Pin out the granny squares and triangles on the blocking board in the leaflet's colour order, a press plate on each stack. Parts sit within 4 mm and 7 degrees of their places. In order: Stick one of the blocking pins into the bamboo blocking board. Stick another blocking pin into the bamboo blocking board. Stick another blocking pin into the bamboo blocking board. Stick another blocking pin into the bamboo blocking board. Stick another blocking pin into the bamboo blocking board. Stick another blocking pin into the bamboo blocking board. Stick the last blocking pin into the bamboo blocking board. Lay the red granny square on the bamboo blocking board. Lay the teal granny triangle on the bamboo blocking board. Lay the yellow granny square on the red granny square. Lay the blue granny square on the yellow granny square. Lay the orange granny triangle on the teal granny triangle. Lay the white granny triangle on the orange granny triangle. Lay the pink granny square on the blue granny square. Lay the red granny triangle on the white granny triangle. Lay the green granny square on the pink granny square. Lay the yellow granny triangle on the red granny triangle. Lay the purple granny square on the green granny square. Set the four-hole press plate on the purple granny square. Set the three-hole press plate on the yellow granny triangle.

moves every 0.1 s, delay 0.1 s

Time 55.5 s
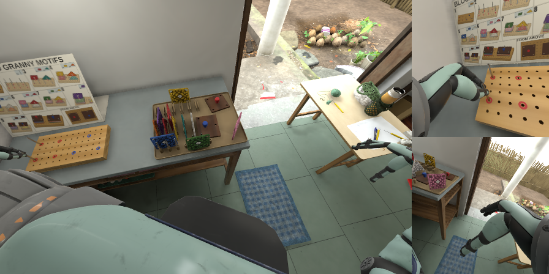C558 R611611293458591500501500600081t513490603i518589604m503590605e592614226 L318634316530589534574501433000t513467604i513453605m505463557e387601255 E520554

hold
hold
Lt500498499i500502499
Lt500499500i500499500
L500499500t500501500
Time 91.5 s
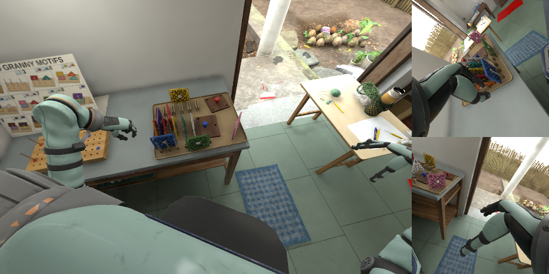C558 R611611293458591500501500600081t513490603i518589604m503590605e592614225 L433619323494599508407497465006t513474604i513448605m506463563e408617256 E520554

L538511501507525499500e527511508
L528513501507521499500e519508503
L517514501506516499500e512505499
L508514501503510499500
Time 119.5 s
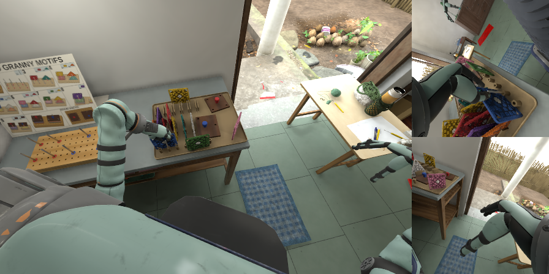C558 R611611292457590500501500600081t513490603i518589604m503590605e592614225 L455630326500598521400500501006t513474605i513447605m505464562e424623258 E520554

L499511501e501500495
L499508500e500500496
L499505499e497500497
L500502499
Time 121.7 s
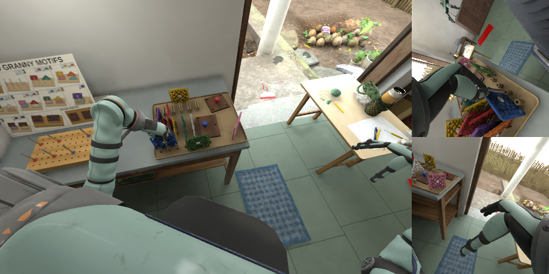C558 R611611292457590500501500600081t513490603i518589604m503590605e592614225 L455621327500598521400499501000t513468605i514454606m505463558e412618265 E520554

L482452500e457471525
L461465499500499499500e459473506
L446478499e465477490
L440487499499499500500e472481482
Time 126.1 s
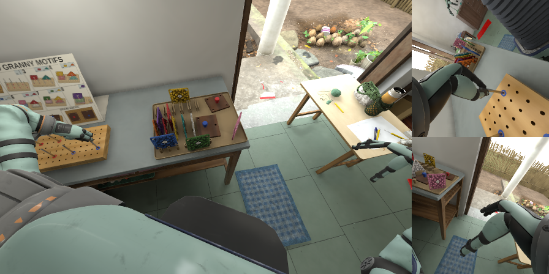C558 R611611292458591500501500600081t513490603i518589604m503590605e592614225 L381631328499598520400500495000t513468605i514454606m505463557e389603258 E520554

L497505497
L498504498
L499502499
L500500499
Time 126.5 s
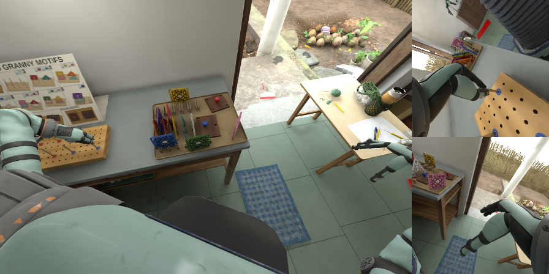C558 R611611292458591500501500600081t513490603i518589604m503590605e592614225 L380634327499598521400500495000t513468605i514454606m505463557e390604258 E520554

hold
hold
Lt500496499i501505499
Lt500499500i500502500
Lt500501500i500499500
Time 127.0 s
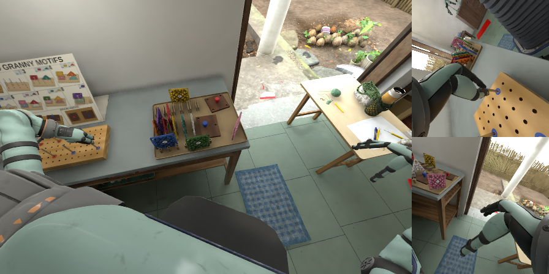C558 R611611292458591500501500600081t513490603i518589604m503590605e592614225 L380634327499598520400500495000t513468605i514453606m505463557e390604258 E520554

Lt500501500
Lt500502499i500498499
Lt500502500i499497500
Lt500505500i499494500m500500501
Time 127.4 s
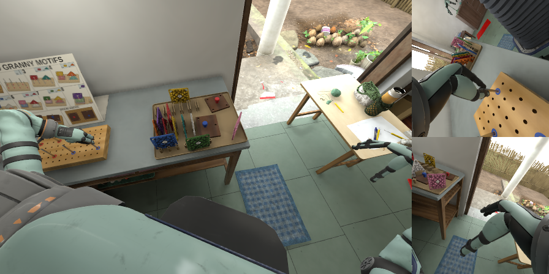C558 R611611292458591500501500600081t513490603i518589604m503590605e592614225 L380634327499598520400500495000t513470605i514452606m505463557e390604258 E520554

Lt500505500i499494500m500500502
hold
Lm500500502
Lm500500502
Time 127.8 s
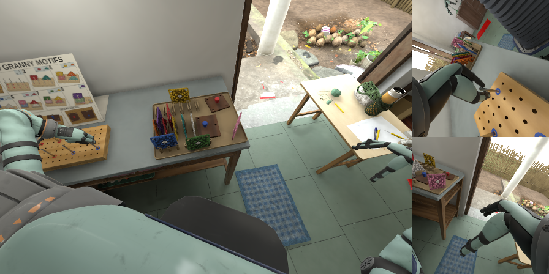C558 R611611292458591500501500600081t513490603i518589604m503590605e592614225 L380634327499598520400500495007t513475605i513447606m505463558e390604258 E520554

Lm500500502
Lm500500502
L500495498m500500502
L501490498m500500502
L501485498
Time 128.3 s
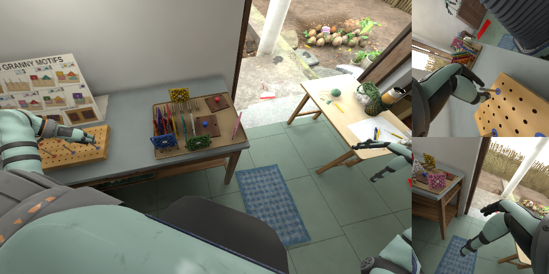C558 R611611292458591500501500600081t513490603i518589604m503590605e592614225 L380633327499598520400500495008t513475604i513445606m505464561e389604257 E520554

L500483497
L500484497
L500487498
L500492499
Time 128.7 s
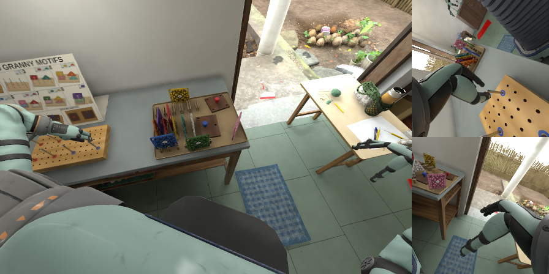C558 R611611292458591500501500600081t513490603i518589604m503590605e592614225 L380627326499598521400500495008t513475604i513445606m505464562e386600256 E520554

hold
hold
hold
Lt500501500i500499500m500500501
Lt500508501i500490501m499499508
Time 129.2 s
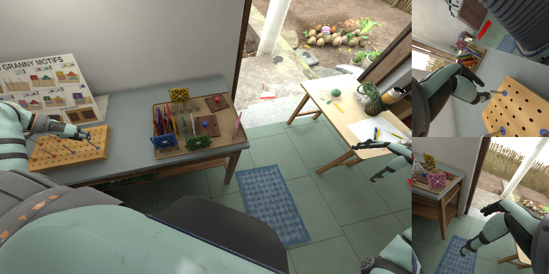C558 R611611292458591500501500600081t513490603i518589604m503590605e592614225 L380626326499598520400500495008t513475604i513445606m505464562e386600256 E520554

Lt500521502i501478501m498488529
Lt500530500i503471500m498469540
Lt500528498i503477498m499451533
Li504485497m500462515
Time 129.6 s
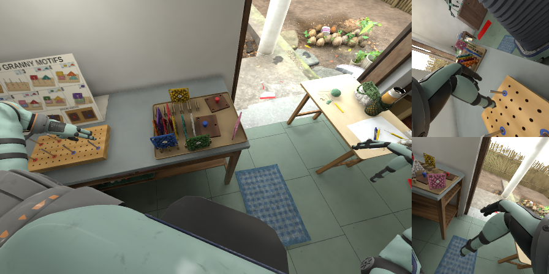C558 R611611292458591500501500600081t513490603i518589604m503590605e592614225 L380626326499598520400500495062t513502606i515417606m503437603e386600256 E520554

Lm500474502
Lm500488499
hold
hold
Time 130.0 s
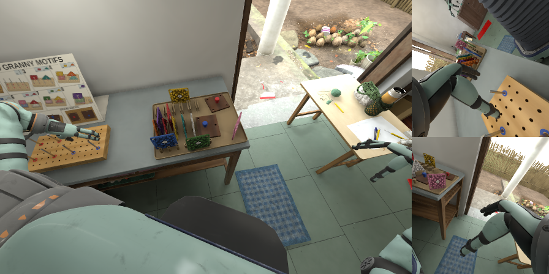C558 R611611292458591500501500600081t513490603i518589604m503590605e592614225 L380626326499598520400500495081t512510603i517411604m503411605e386600256 E520554

hold
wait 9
L508497503t500496501i500503501m500502500
L517496507t500489501i500511501m500507500e506506506
L525495511499499500500t500484501i500516501m500513500e508507509
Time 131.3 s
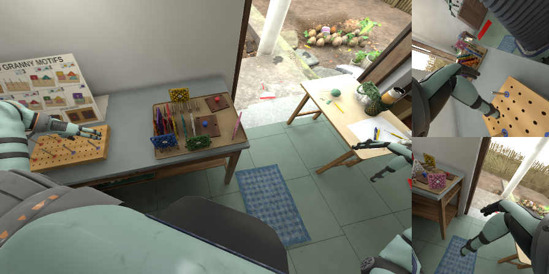C558 R611611293458591500501500600081t513490603i518589604m503590605e593614225 L384625328499598520400500495080t513506604i517415605m503413605e387601257 E520554

L530494514498499500500t500486500i500513500m500513500e507505511
L535492517498499499500t500488500i500512500m500513500e507505514
L540491519498498499500t500487500i500513500m500512500
L543490520498497499500t500486500i500512500m500512500
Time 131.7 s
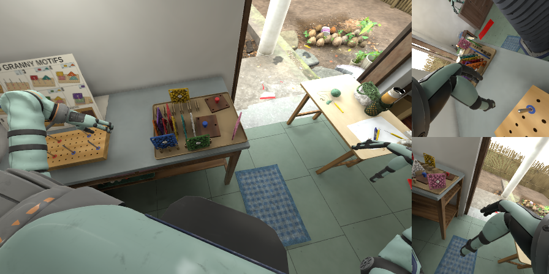C558 R611611292458591500501500600081t513490603i518589604m503590605e592614225 L399623336499599517400500493047t513490604i517432605m503429605e390603263 E520554

L544489520498497499500t500488500i500512500m500512500
L544489520497498499500t500490500i500505500m500512500e511502525
L545489521497498499500t500498500i500505500m500507500e513502529
L545489522497497499500t500497500i500504500m500505500e515501530
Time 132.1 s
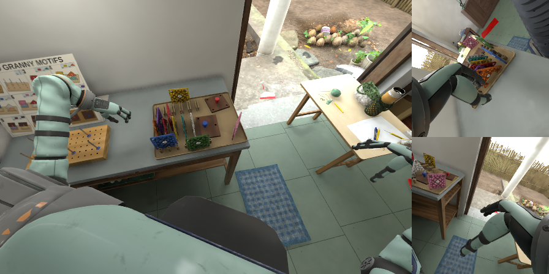C558 R611611292458591500501500600081t513490603i518589604m503590605e592614225 L416619344498599512401500489024t512478605i517442605m503441605e393604271 E520554

L545490522497497499500t501497499i500503499m500501499
L545492521497497498500t502483495i500511497m500505498
L544494521497497498500t500499500i500501500m500501500
L541497520497497499500t501489496i500508498m500504499e525501528
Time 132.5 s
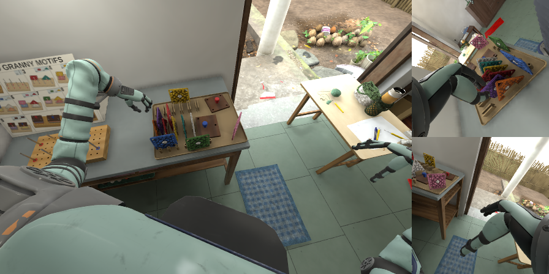C558 R611611292458591500501500600081t513490603i518589604m503590605e592614225 L439616355499600506401500484008t514468602i517450604m503446604e402603288 E520554

L538501518497496499500t499507502i500496501m500499501e527503524
L531506515497496499500i500496501m500500501e525504517
L522511510498498499500e522505510
L512513505499499499500e516507503
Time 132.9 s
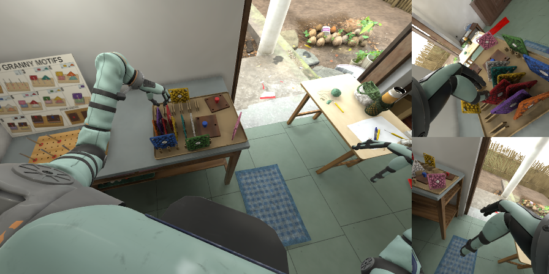C558 R611611292458591500501500600081t513490603i518589604m503590605e592614225 L453619362500600501402500480015t513474604i517446605m503446605e412604295 E520554

L504512501500499500500
L500507499
L499502499
hold
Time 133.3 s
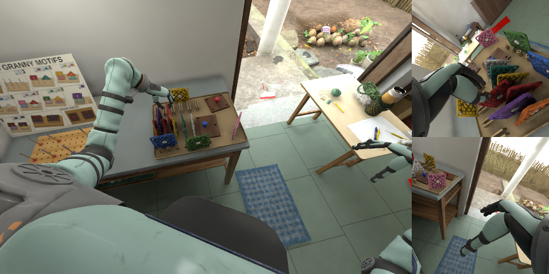C558 R611611292458591500501500600081t513490603i518589604m503590605e592614225 L454623362500600500402500479017t513475604i517446605m503446605e414606295 E520554

hold
hold
L500506499499501499500
L499513499499502499500
L498514500
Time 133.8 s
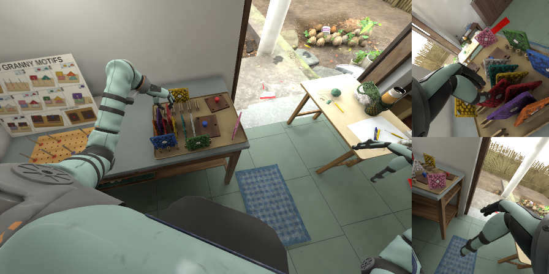C558 R611611292457591500501500600081t513490603i518589604m503590605e592614225 L454626362501600499402500480017t513475604i517446605m503446605e415607294 E520554

L499512499
L500509499
L500505499
hold
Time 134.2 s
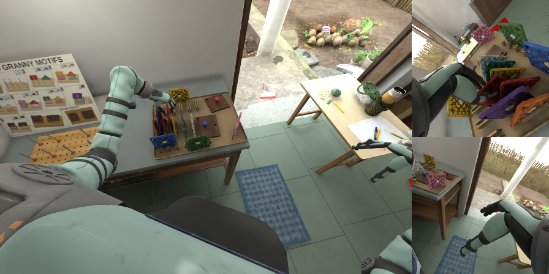C558 R611611292457591500501500600081t513490603i518589604m503590605e592614225 L454630362501600499402501481017t513475604i517446605m503446605e416608293 E520554

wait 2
Lt500495500i500504500m500505500
hold
Li500504500m500505500
Lt500496500i500505500m500505500
